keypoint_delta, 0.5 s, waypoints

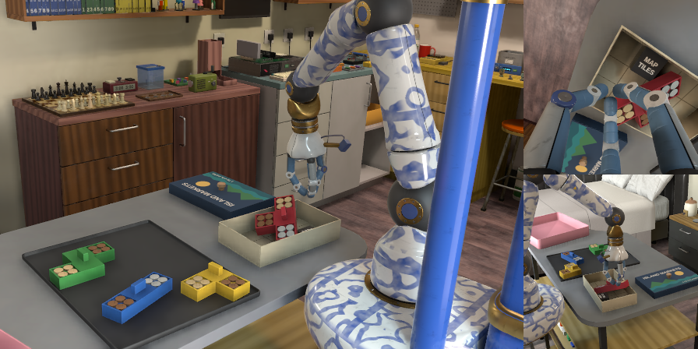R 135 504 1309, 13 99 4, -76 13 -64, 8, tips 0 -13 146, 10 6 146, -10 6 146. Base. Camera 1468, 2 34 94, 100 -5 0

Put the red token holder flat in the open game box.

R431493433584466544487508545t500476500i521512500m479512500 B500500500
